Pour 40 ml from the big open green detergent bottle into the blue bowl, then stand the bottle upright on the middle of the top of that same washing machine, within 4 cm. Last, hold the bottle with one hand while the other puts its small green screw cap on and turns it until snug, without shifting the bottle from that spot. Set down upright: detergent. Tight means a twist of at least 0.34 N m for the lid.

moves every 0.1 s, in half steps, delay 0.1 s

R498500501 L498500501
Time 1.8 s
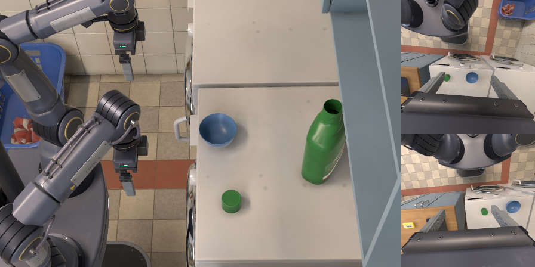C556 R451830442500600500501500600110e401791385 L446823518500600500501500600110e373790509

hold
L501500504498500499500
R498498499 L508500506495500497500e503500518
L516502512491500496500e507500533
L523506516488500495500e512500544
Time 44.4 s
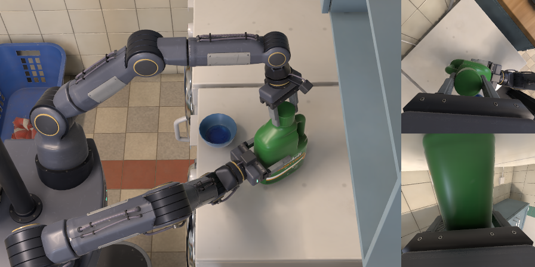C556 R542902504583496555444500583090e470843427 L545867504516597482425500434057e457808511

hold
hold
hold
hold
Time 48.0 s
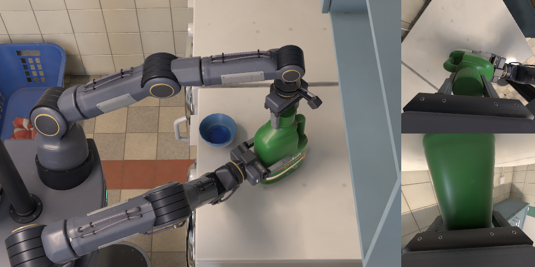C556 R542902504583496555444500583090e470843427 L544871505500600500425500434057e465822505

L496508499500544500500
L496508499500582500500
L496508499500602500500
L496508499500608500500
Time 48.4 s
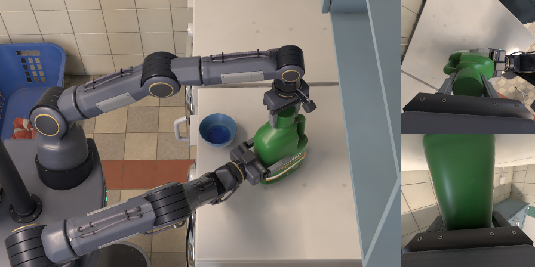C556 R542902504583496555444500583090e470843427 L544871505500600500413500451057e465821505

L498508499500610500500
L498508499500606500500
L498506499500606500500
L498506499500608500500
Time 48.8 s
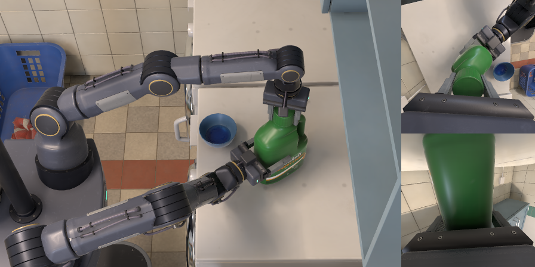C556 R542902504583496555444500583090e470844427 L544871505500600500407500536057e465821506

L498506499500608500500
L498506499500606500500
L498506499500606500500
L498506499500606500500
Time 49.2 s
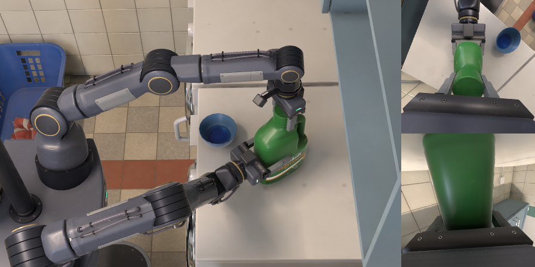C556 R542902504583496555444500583090e470844427 L544872505500600500451500587057e465821508

L498506499500608500500
L498506499500608500500
L497504497500610500500
L497504497500608500500
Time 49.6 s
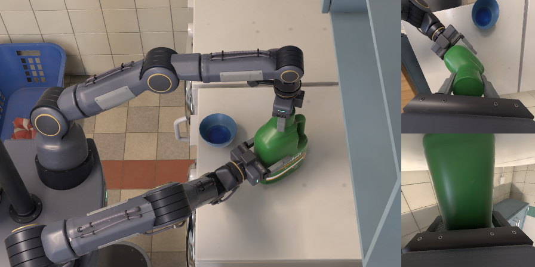C556 R542902504583496555444500583090e470844427 L544872505500600500526500596057e465821509

L497504497501606502500
L497504497501610502500
L497504497502608499500
L497504497500608500500
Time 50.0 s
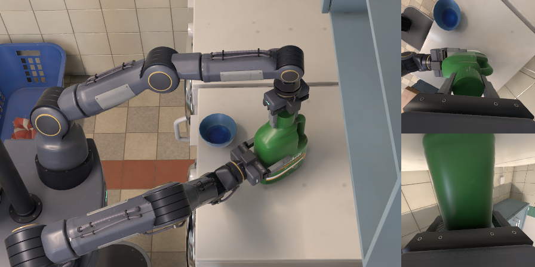C556 R542902504583496555445500583090e470844427 L544872505500600500592500540057e466822510

L497504497500606500500
L497504497502608499500
L497504497500610500500
L497502497500604500500
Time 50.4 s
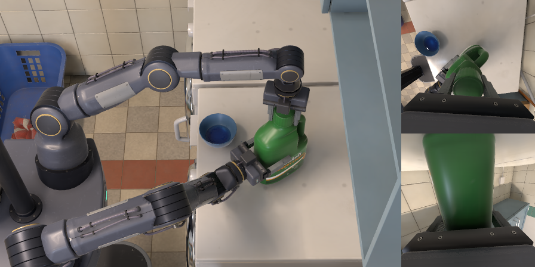C556 R542902504583496555445500583090e470844427 L544872505500600500594500465057e466822511

L497502497500566500500
hold
L497502497500510500500
hold
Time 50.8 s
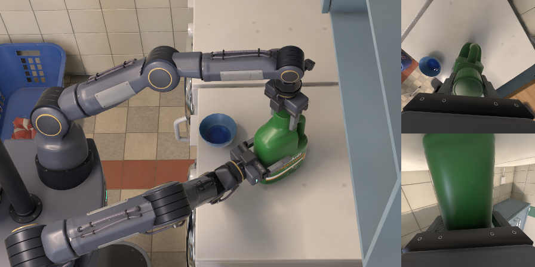C556 R542902504584496554445500584090e470844428 L544872505500600500568500426057e466823511

hold
hold
hold
hold
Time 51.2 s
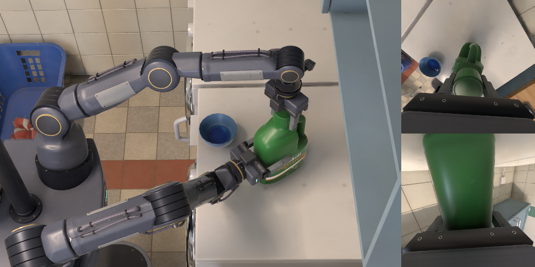C556 R542902504584496554445500584090e470844428 L544872505500600500567500426057e466823511

hold
hold
hold
hold
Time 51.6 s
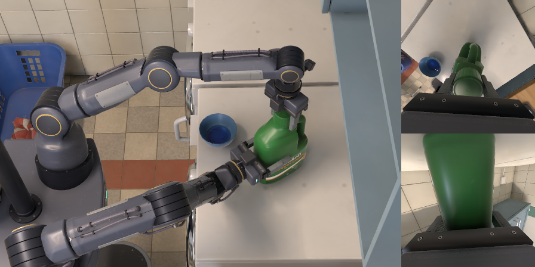C556 R542902504584496554445500584090e470844428 L544872505500600500567500426057e466823511

hold
hold
hold
hold
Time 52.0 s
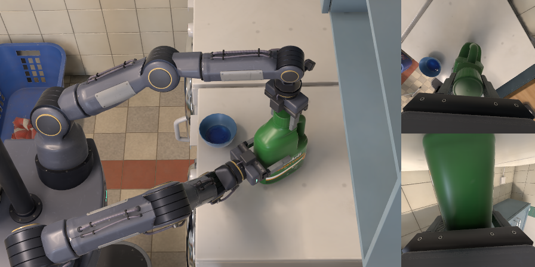C556 R542902504584496554445500584090e470844428 L544872505500600500567500426057e466823511

hold
hold
hold
hold
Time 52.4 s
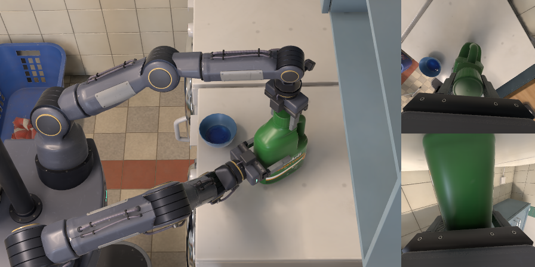C556 R542902504584496554445500584090e470844428 L544872505500600500567500426057e466823511

hold
hold
hold
R496502499497496503521 L497500497500504500529
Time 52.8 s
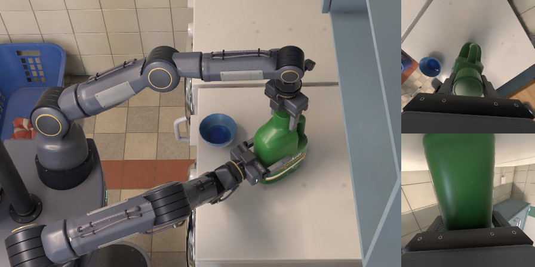C556 R542902504584496554445500584090e470844428 L544872505500600500567500426057e466823511

R494498500 L495498497
R486496494 L492492494
R473494485 L487484489
R458490470 L477472484
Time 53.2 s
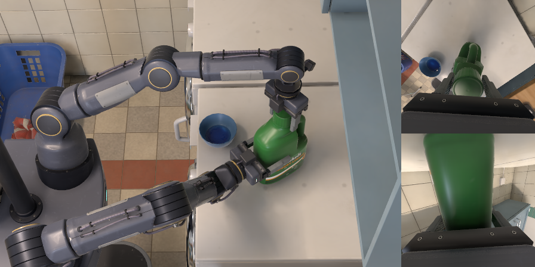C556 R541902504583498555445500583098e470842427 L544872505500600500567500425072e466822511

R446490461 L469464478
R436490458 L459454474
R434490456 L455450471
R436490456 L448450471
